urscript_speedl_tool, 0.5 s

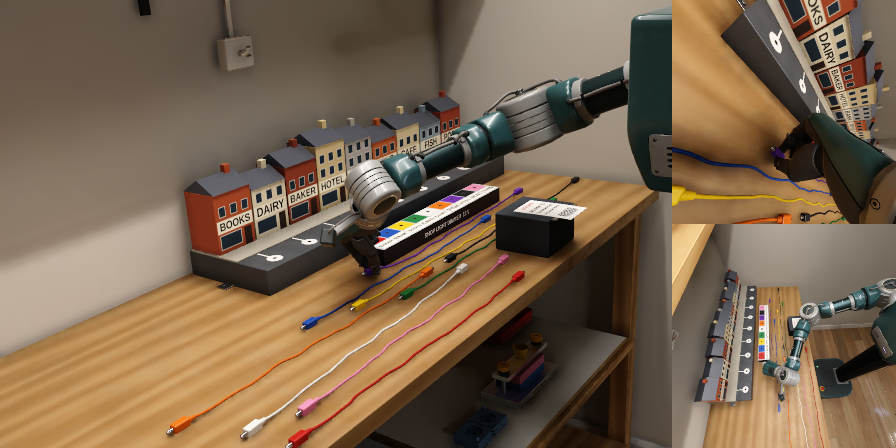R 22 529 1304, 33 91 24, -59 0 80, 0, tips 15 38 124, 16 59 126, 6 45 63, -10 42 56, -22 42 51. Base. Camera 550, -3 32 95, 100 8 0

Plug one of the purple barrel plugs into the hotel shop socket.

speedl(in_tool([0.046, -0.010, -0.017, 0.24, -0.01, 0.54]), a=5)
rq_move(255)
set_thumb([0.000, 0.000, 0.000])
set_index([0.000, 0.000, 0.000])
set_middle([0.000, 0.000, 0.000])
set_ring([0.000, 0.002, 0.000])
set_little([0.000, 0.000, 0.000])
set_base([0.000, 0.000, 0.000])
